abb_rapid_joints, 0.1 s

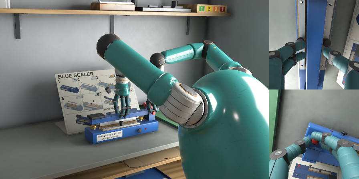R joints 118 68 -86 119 105 -81 -20, 419 -146 117, 0 1 -100, -7 100 1, 7, tips 0 -13 146, 12 3 143, -12 20 147. L joints 137 36 -111 85 -58 67 46, 510 6 112, 4 3 -100, 95 -32 3, 32, tips 0 25 145, 12 -23 146, -12 -24 146. Torso joints 433. Base. Camera -426 1056 578, 61 -75 -24, -77 -64 2
T_ROB_R: MoveAbsJ [117.6,68.2,-85.8,118.7,105.1,-80.9,-19.9], vmax, fine, tool0;
T_ROB_R: g_MoveTo 7.3;
T_ROB_R: Set_thumb [0.0,-13.0,145.5];
T_ROB_R: Set_index [11.5,2.7,143.4];
T_ROB_R: Set_middle [-11.5,19.9,147.0];
T_ROB_L: MoveAbsJ [136.8,35.7,-111.4,85.5,-57.8,67.3,46.2], vmax, fine, tool0;
T_ROB_L: g_MoveTo 31.8;
T_ROB_L: Set_thumb [0.0,25.4,145.1];
T_ROB_L: Set_index [11.5,-23.4,146.4];
T_ROB_L: Set_middle [-11.5,-23.5,146.3];
Set_torso [432.6];
Set_base [0.0,0.0,0.0];

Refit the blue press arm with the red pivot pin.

T_ROB_R: MoveAbsJ [119.6,68.7,-84.0,118.0,107.9,-83.4,-20.3], vmax, fine, tool0;
T_ROB_R: g_MoveTo 26.1;
T_ROB_R: Set_thumb [0.0,-21.9,145.7];
T_ROB_R: Set_index [11.5,18.7,146.3];
T_ROB_R: Set_middle [-11.5,23.9,147.0];
T_ROB_L: MoveAbsJ [138.6,36.7,-110.3,85.1,-56.5,69.9,45.5], vmax, fine, tool0;
T_ROB_L: g_MoveTo 43.0;
T_ROB_L: Set_thumb [0.0,31.3,145.1];
T_ROB_L: Set_index [11.5,-29.4,146.4];
T_ROB_L: Set_middle [-11.5,-29.5,146.4];
Set_base [-0.1,0.0,0.0];
